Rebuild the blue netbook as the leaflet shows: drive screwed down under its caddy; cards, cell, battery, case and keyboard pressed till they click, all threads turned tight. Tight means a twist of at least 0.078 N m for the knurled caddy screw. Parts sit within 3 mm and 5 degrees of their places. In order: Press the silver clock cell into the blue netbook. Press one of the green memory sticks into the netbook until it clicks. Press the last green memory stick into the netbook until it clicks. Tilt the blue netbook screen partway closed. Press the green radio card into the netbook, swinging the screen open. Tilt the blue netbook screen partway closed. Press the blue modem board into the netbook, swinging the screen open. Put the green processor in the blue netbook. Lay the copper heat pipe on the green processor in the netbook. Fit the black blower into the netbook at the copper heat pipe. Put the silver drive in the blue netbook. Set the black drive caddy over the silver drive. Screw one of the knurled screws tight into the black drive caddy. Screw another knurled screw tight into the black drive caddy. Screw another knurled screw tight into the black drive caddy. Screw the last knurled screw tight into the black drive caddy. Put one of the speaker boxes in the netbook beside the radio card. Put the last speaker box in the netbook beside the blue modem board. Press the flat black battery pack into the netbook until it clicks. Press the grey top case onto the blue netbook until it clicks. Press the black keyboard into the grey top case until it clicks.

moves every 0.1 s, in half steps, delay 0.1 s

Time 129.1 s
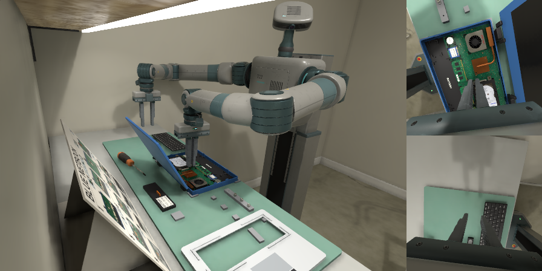C520 R433594533500600500584500554038e457533614 L494609459500600500407500464008e546534392

L501498497500642500500e495486504
L501498497501642502500
L501498497501642502500
L501498497499642503500
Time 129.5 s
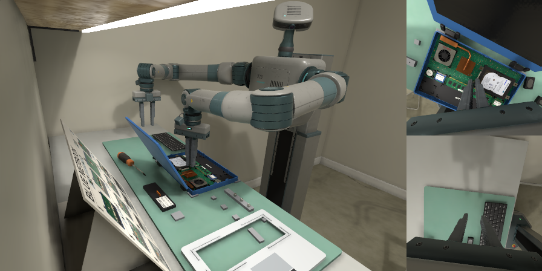C520 R434594533500600500584500554038e457533614 L494609459501600500411500546008e546532392

L501498497499642503500
L501498497499642503500e498484501
L502498499500642500500
L502498499500642500500
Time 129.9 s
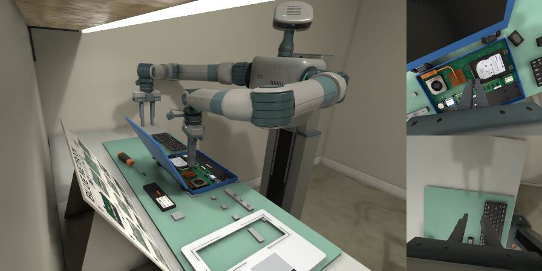C520 R434594533500600500584500554038e457533614 L494609459500600500477500597008e546531392

L502498499500642500500
L502498499500642500500
L502498499500616500500
L502498499501572502500
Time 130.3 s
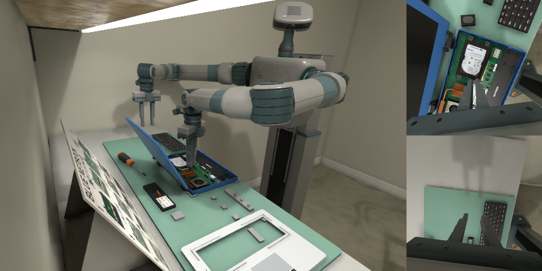C520 R433594533500600500584500554038e457533614 L494609459500600500558500582008e545529392

hold
hold
hold
hold
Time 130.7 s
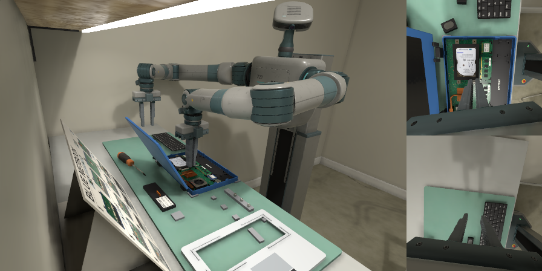C520 R433594533500600500584500554038e457533614 L494609458500600500574500568008e545529392

L502498499500452500510e497496503
L502498499500404500505
L502498499500370500500
L504498499500360500500
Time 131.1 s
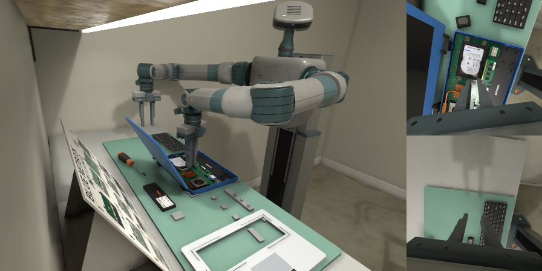C520 R433594533500600500584500554038e457532614 L494609458500600500547500588018e545528392

L504498499500358500500
L502498499500358500500e500506500
L503498501500358500500
L503498501500358500500
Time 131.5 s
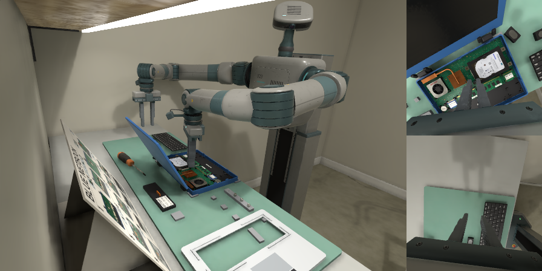C520 R433594533500600500584500554038e457532614 L494609458500600500465500594013e546530392

L503498501500358500500
L502498499500358500500
L502498499500358500500e499512503
L504498499500358500500
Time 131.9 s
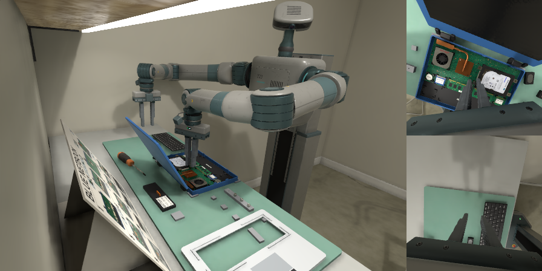C520 R433594533500600500584500554038e457533614 L493609458500600500406500535013e546532392

L504500499500358500500
L504500499500358500500e499512503
L502498499500358500500
L502498499500358500500
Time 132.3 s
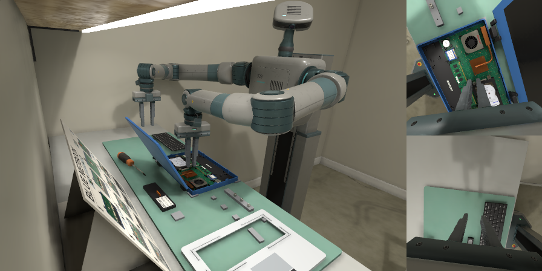C520 R434594533500600500584500554038e457532614 L494609458500600500412500453013e546534392

L503498501500358500500
L503498501500358500500e499512503
L503498501500358500500
L502498499500358500500
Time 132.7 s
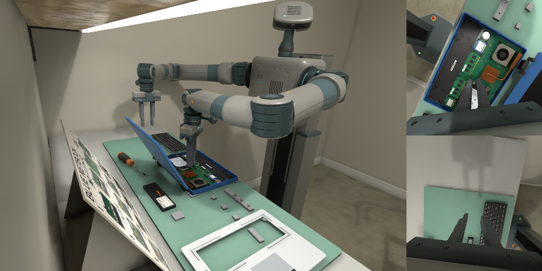C520 R433594533500600500584500554038e457533614 L494609458500600500478500402013e546536392

L504498499500358500500
L504498499500358500500
L504498499500358500500e504516499
L502500499501358502500
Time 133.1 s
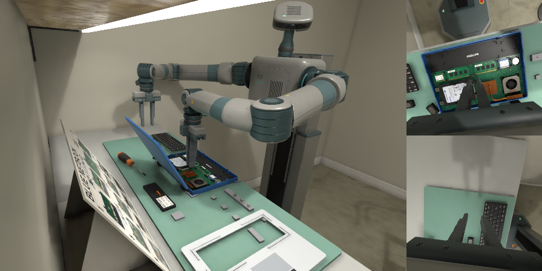C520 R433594533500600500584500554038e457533614 L494609458500600500559499419013e547539392

L502498499501366502500
L503500501500436500500
L503498501500528500487e498494501
L503498501500600500500
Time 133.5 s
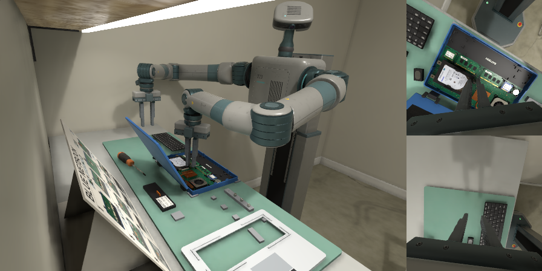C520 R433594533500600500584500554038e457533614 L494609458500600500595500468013e547542392

L502498499500632500500
L502498499500640500500
L502498499500642500500
L504498499500642500500e497480499
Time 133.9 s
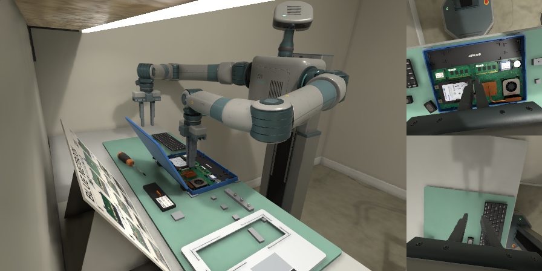C520 R433594533500600500584500554038e457533614 L494609459500600500547500412008e547539392

L504498499500642500500
L504498499500642500500
L504498499500642500500
L504498499498642501500
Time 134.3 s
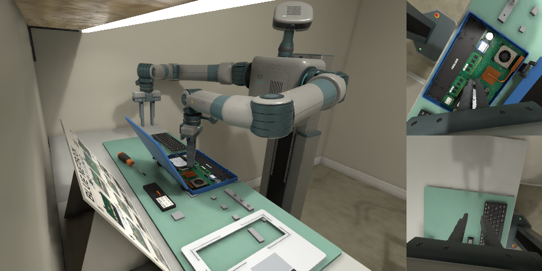C520 R433594533500600500584500554038e457533614 L494609459500600500464500407008e546536392

L504498499498642501500e496482501
L504498499498642501500
L504498499500642500500
L504498499500642500500
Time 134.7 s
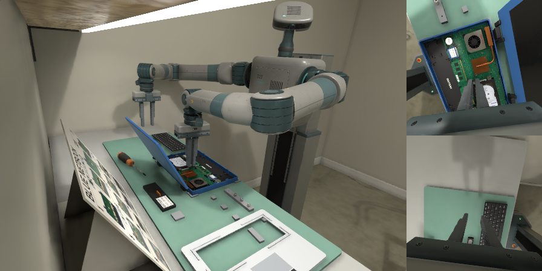C520 R433594533500600500584500554038e457533614 L494609459500600500406500466008e546534392

L501498497500642500500
L501498497500642500500e495486504
L501496497498642501500
L501496497499642503500
